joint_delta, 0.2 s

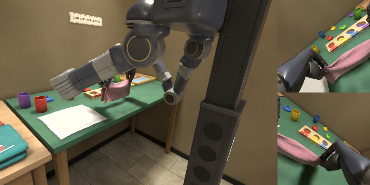R joints 12 24 -14 115 5 -96 6, 497 -189 151, 8 4 -100, 100 0 8, 5, tips 12 37 125, 22 52 126, 4 62 125, -13 50 122, -27 52 109. L joints 20 62 -78 105 24 -93 71, 497 14 153, 9 -5 -99, -100 0 -9, 6, tips 16 -34 125, 22 -54 127, 4 -56 126, -13 -48 122, -27 -50 109. Torso joints 574. Base. Camera -192 569 417, 59 -74 -33, -77 -64 7

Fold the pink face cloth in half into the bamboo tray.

R500500500500500500500495t504504499i499497499m500500500r500500500l500500500 L500500500500500500500494t499495499i500504499m500501500r500500500l500500500 B500500500
